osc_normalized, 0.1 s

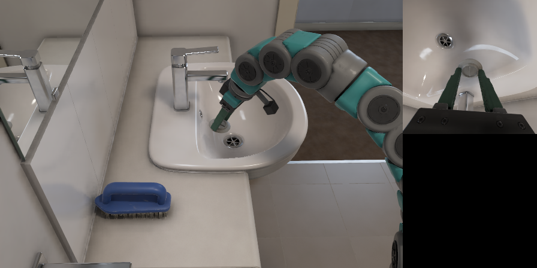R 635 -50 801, 40 3 -92, -11 99 -1, 37. Camera 162 499 1426, 52 -52 -68, -72 -70 -1

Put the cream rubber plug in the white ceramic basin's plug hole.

[0.013, -0.087, -0.076, 0.003, -0.003, -0.106, 0.19]
